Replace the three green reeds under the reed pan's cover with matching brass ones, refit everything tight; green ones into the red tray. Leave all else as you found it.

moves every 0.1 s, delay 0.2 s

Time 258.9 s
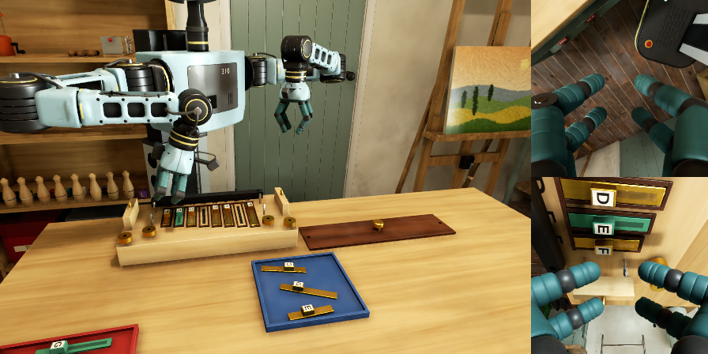C524 R444585412464593489525499403028t519478609i519522609m481522609r481478609e390529398 L522562487500600500408500540026t519521631i519479631m481479631r481520631e560526551

Re503492499 Le499500500
hold
hold
hold
hold
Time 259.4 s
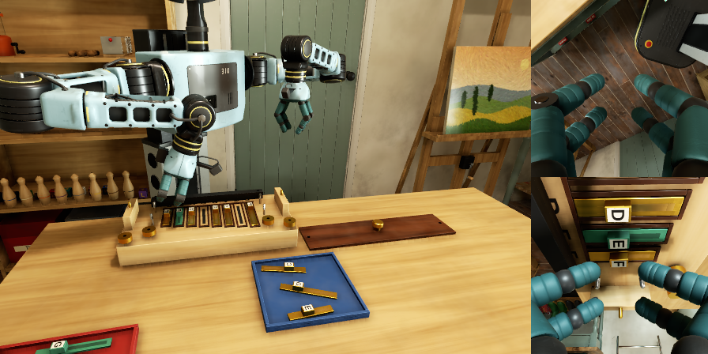C524 R444588415463593493518499402028t519478609i519522609m481522609r481478609e392528397 L521562487500600500408500540026t519521631i519479631m481479631r481520631e560526551

R500505501
R500511501
R500518501
R499522501
R499519501
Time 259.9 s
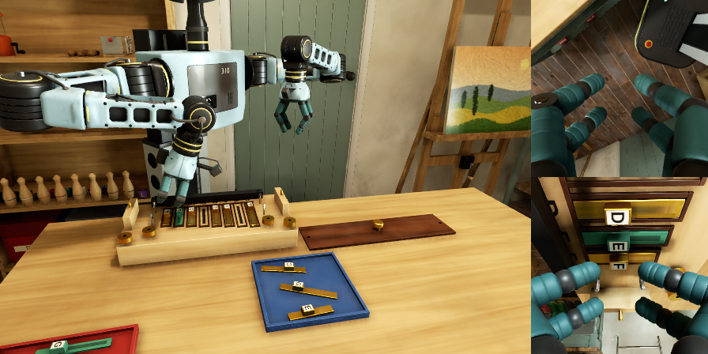C524 R444589415463593493518500402028t519478609i519522609m481522609r481478609e392528397 L521562487500600500408500540026t519521631i519479631m481479631r481520631e560526551

R499514501
R500507501
hold
hold
hold
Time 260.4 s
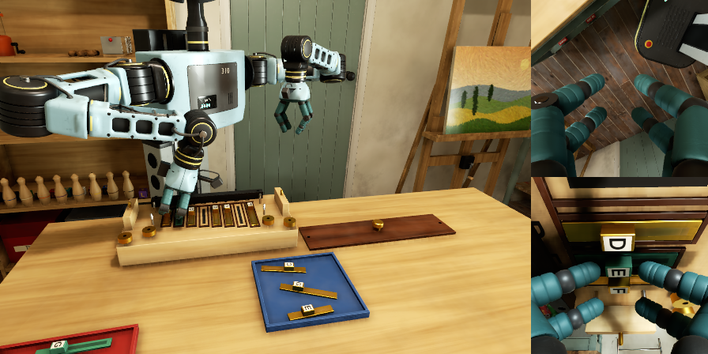C524 R444596415463593493518500402028t519478609i519522609m481522609r481478609e393529397 L521562487500600500408500540026t519521631i519479631m481479631r481520631e560526551

Rt500504501i500495501m500495500r500505500
R500502501
R499503501t500504501m500495500r500505500
R499504500t500505500i500495500m500495500r500505500
R499504500i500500501m500495500r500505500
Rt500499501m500495500r500505500
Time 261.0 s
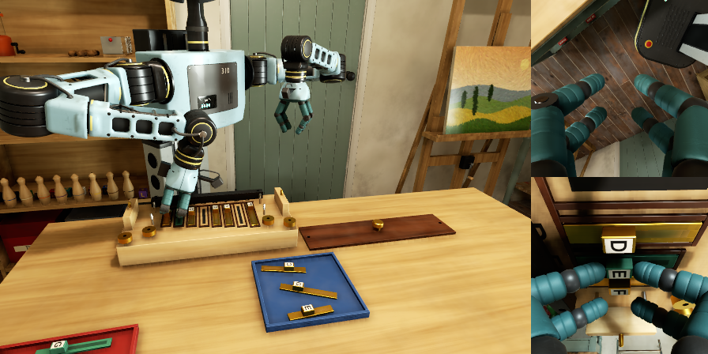C524 R445596415464593493518500402019t519482608i519518609m481517609r481482609e393529397 L522562487500600500408500540026t519521631i519479631m481479631r481520631e560526551

Ri500501501m500495500r500505500
Rm500495500r500505500
Rm500495500r500505500
Rm500495500r500505500
Rm500495500r500505500
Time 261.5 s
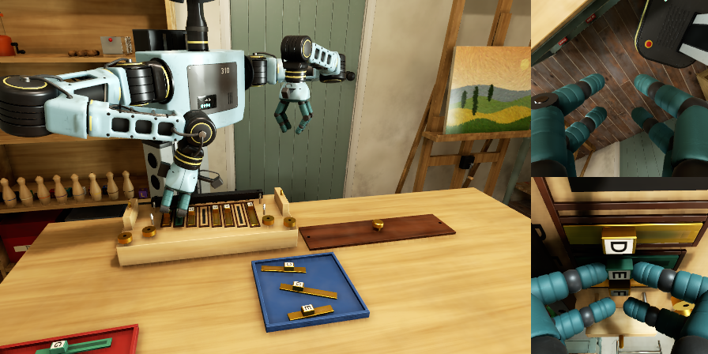C524 R445597415464593493518499402017t519484608i519517608m481510609r481489609e393530397 L521562487500600500408500540026t519521631i519479631m481479631r481520631e560526551

Rt500505497i500491495m500491493r500509493
Rt500512492i500482486m500484483r500516483
Rt500516486i500476477m500479473r500521473
R499499501i500478479m500480476r500520476
R499496501500500501500t500516488i500478480m500480478r500520478
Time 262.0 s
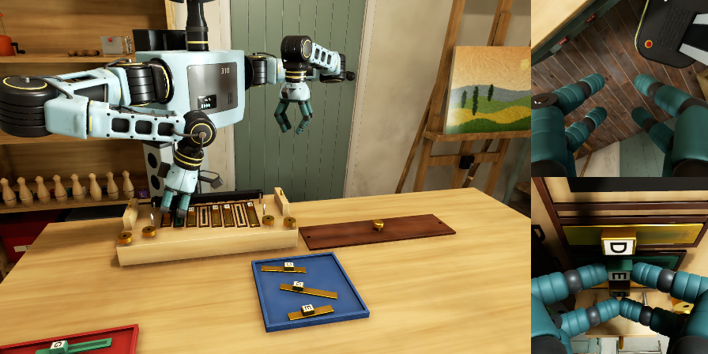C524 R444597415464593493518500402014t518485606i519515607m481505608r481495608e393530397 L521562487500600500408500540026t519521631i519479631m481479631r481520631e560526551

R499494501501500501500
R499493501502500501500t500515489i500479481m500482480r500519480
Rt500515488m500481480
R500495501t500515487i500477478m500481479r500520478
Ri500477477
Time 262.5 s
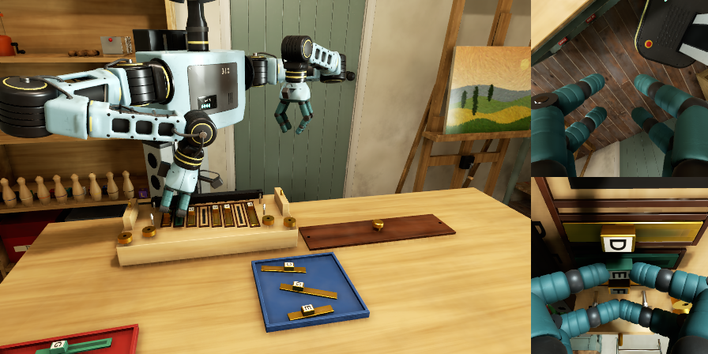C524 R444596415463593494518501402013t519486607i519515608m481504606r481495607e393530397 L522562487500600500408500540026t519521631i519479631m481479631r481520631e560526551

hold
hold
R500497502501500500500
R499496503
R499496505
R499496506499500499500
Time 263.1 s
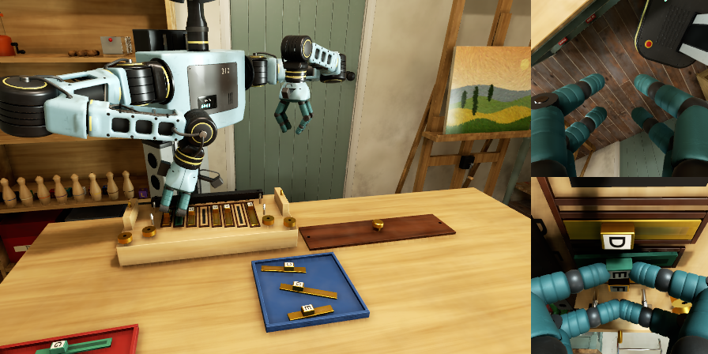C524 R444596415462593495518502402013t519486607i519515608m481504606r481495607e393529397 L522562487500600500408500540026t519521631i519479631m481479631r481520631e560526551

R499497507498500499500
R499498507497500499500t500513490i500479480m500483482r500518482
R499498506t500510493i500482485m500486487r500515487
R499496505t500508496i500486489m500489491r500511491
R499491504t500506497i500488491m500491493r500509492
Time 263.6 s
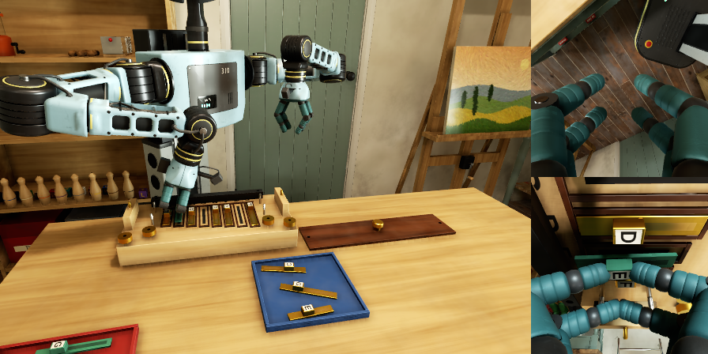C524 R444594417463593494518501402013t519486607i519515608m481504606r481495607e393529397 L521562487500600500408500540026t519521631i519479631m481479631r481520631e560526551

R499485502t500507496r500510492
R499480500
R500478497500499500500
R500479493500497500500
R499481488500493500500t500508495i500487490m500489491r500511491
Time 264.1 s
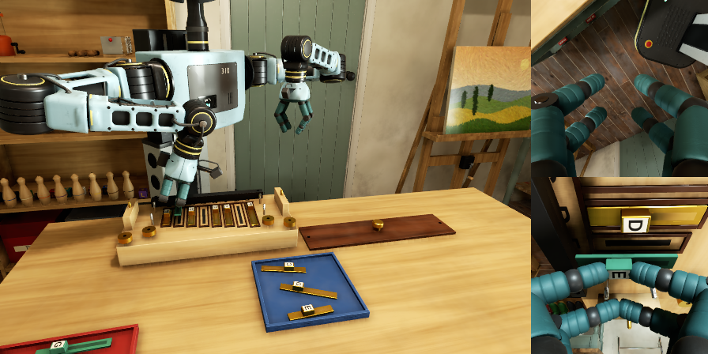C524 R444590418463593493518500402014t519485608i519515608m481505607r481495607e392528397 L521562487500600500408500540026t519521631i519479631m481479631r481520631e560526551

R496482476500486500500t500510493i500484487m500487488r500513488
R494483463500479500500t500512491i500482484m500485485r500516485
R492488448500474500500t500513490i500480482m500483483r500517483
R491493439499471501500t500515488i500479479m500482480r500519480
R490498433499470501500t500516486i500477476m500480477r500520477
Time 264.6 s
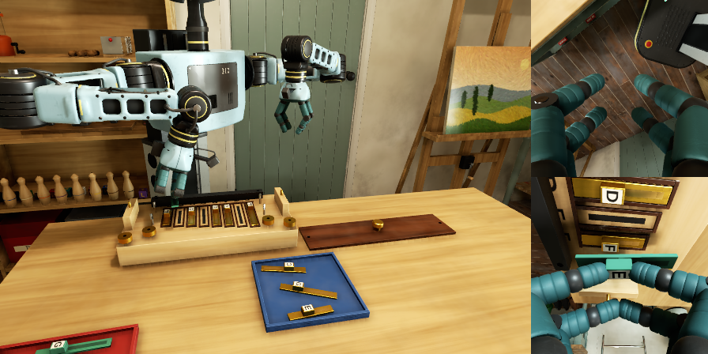C524 R443583410465593489531500405013t519485608i519515608m481505607r481495607e388527399 L522562487500600500408500540026t519521631i519479631m481479631r481520631e560526551

R489501431499470501500t500516487
R489505430499469500500m500480478
R489509430498469500500t500515488
R489513431498469500500
R489515431498469500500
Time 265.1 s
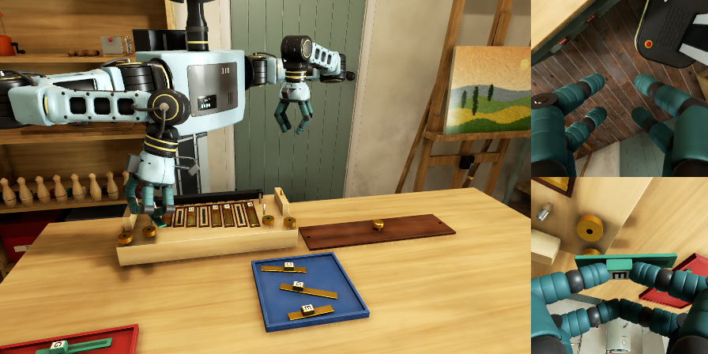C524 R440582383472593477567501425013t519486607i519514608m481504607r481495607e379528404 L521562487500600500408500540026t519521631i519479631m481479631r481520631e560526551

R489516432498469500500
R490517432498469499500
R490517432498469499500
R489517432499469499500
R489517431499468500500
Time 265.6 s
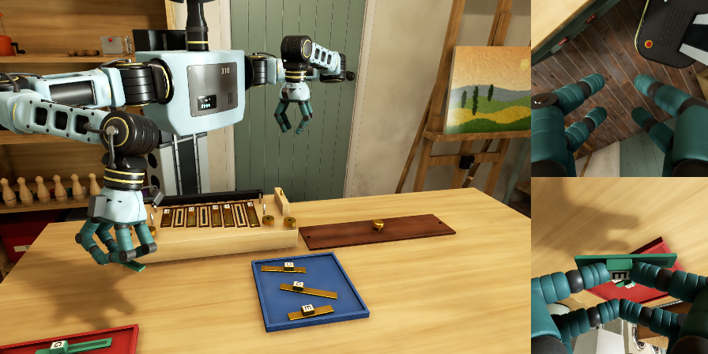C524 R437588355485593467592501460013t519486607i519514608m481504607r481495607e376529406 L521562487500600500408500540026t519521631i519479631m481479631r481520631e560526551

R489517432498469500500
R491520436498471499500
R492523444498474499500
R494527458498481500500e528503485
R496529473498487500500e525503488
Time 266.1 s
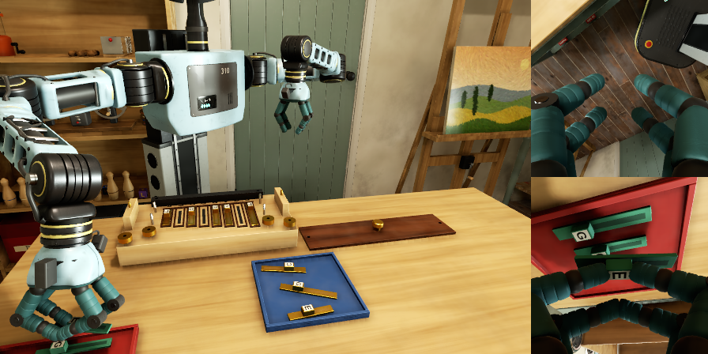C524 R433596326501593464600500502013t519486607i519514608m481504607r481495607e382530402 L521562487500600500408500540026t519521631i519479631m481479631r481520631e560526551

R497523486
R498516495
R499508499
Rt500514489i500478477m500481480r500519479
R500500501499500500500t500512492i500481482m500484484r500516483
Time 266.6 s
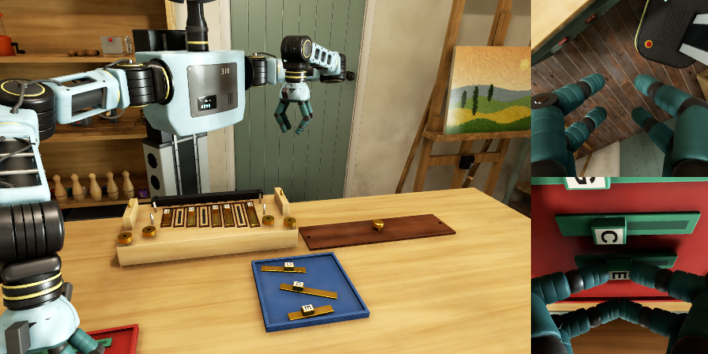C524 R432606315508593464598500521013t519486607i519514608m481504607r481495607e391531398 L521562487500600500408500540026t519521631i519479631m481479631r481520631e560526551

Rt500509495i500484487m500487489r500513488
Rt500507497i500488491m500491492r500510492
hold
Rt500504498i500494496m500495496r500505496
Rt500500499i500499500m500499500r500500499
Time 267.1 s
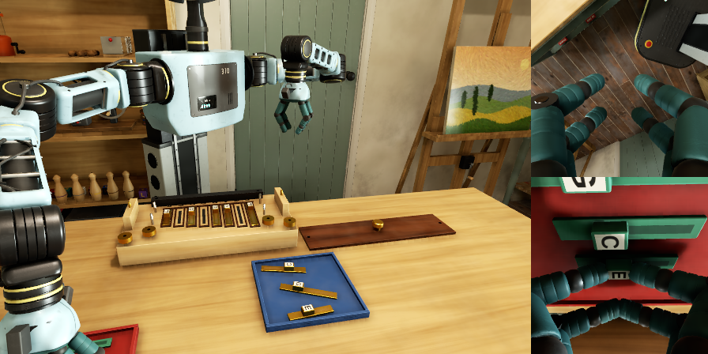C524 R432607314508593463598500521014t519485608i519515608m481505607r481494608e391532398 L521562487500600500408500540026t519521631i519479631m481479631r481520631e560526551

R500497501t500498500i500502500m500502500r500498500
R500493501t500496500i500504500m500504500r500496500
R500486501t500492500i500508500m500513500r500487500
R500477502t500492501i500508501m500514501r500487501
R500472502t500497501i500503501r500489501
R500471502t500501501
R500466501m500503500
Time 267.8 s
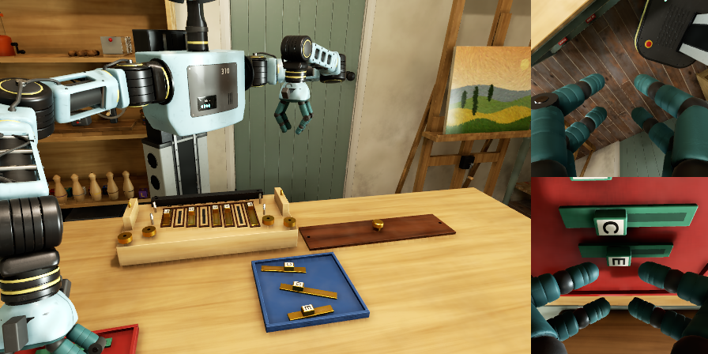C524 R432603314508593463598500521031t519476609i519523609m481517609r481482609e390531398 L521562487500600500408500540026t519521631i519479631m481479631r481520631e560526551

R500456501
R500452501m500501500
R500456501
R500470502
R500483501
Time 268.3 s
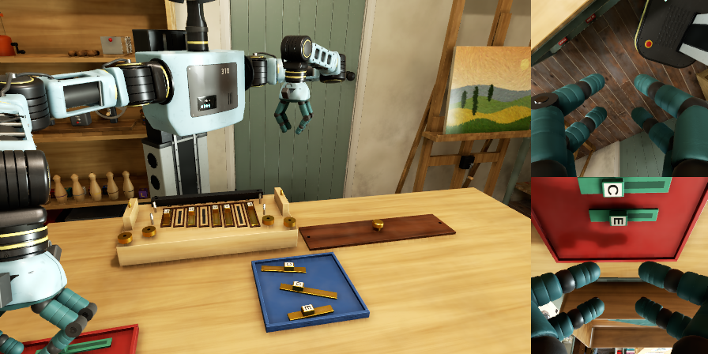C524 R432587314508593463598500521028t519478609i519522609m481522609r481478609e387528400 L521562487500600500408500540026t519521631i519479631m481479631r481520631e560526551

hold
hold
hold
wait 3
R500499502
hold
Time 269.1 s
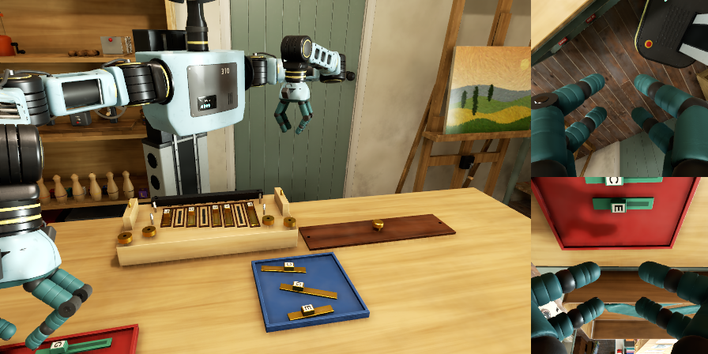C524 R432581314508593463598500521028t519478609i519522609m481522609r481478609e387527400 L521562487500600500408500540026t519521631i519479631m481479631r481520631e560526551

hold
R500498502
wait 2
Rt500499503i500501503m500502503r500498503
Rt500489513i500511513m500511513r500489513
Rt500475520i500527521m500527521r500473521
Rt500463518i500535519m500535519r500465519
Rt500469508i500532510m500532510r500468510
Rt500482501i500521502m500521502r500479502
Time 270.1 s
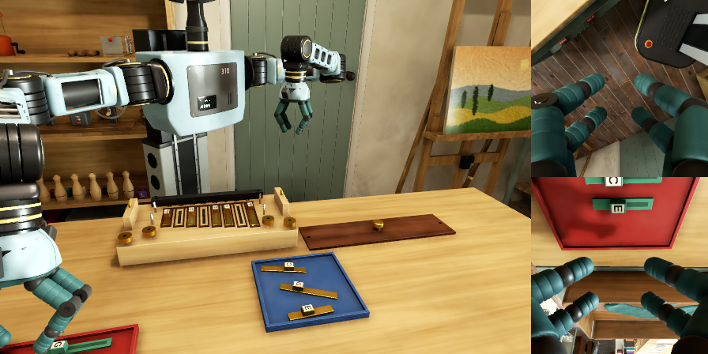C524 R432581315508593463598500521051t519466623i519533621m481532621r481468621e387527400 L521562487500600500408500540026t519521631i519479631m481479631r481520631e560526551

Rt500493499
hold
hold
R503497507501500500500t500513500i500488500m500487500r500512500 L496499496501507499500t500501500i500499500m500499500r500502500e499494490
R508495514502500500500t500513500 L492499489503515498500e498485481
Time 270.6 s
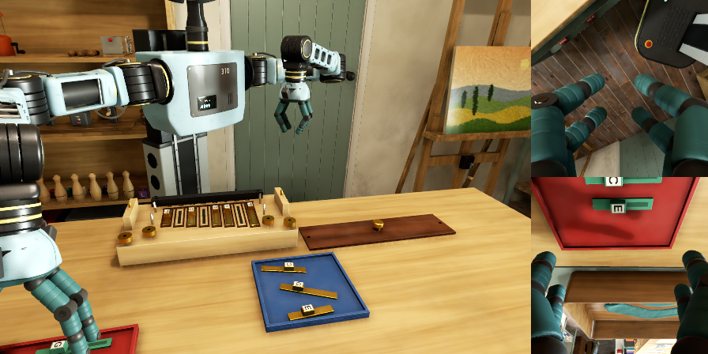C524 R432581315508593463598500521112t519434631i519566631m481566631r481434631e387527400 L521562487500600500408500540026t519521631i519479631m481479631r481520631e560526551

R516491526505500501500t500511500i500489500m500488500r500511500 L484499477506529496500e493474461
R524487536507500501500t500511500i500489500m500489500r500511500 L476499467508542494500e486467445
R530484545509500502500t500512500i500489500m500488500r500511500 L469498458508553491500e476463433
R533482551510500502500t500511500i500489500m500488500r500511500 L466498453508560489500e467462431
R535481554511500502500t500511500i500489500m500488500r500511500 L464498451506564486500e461469434
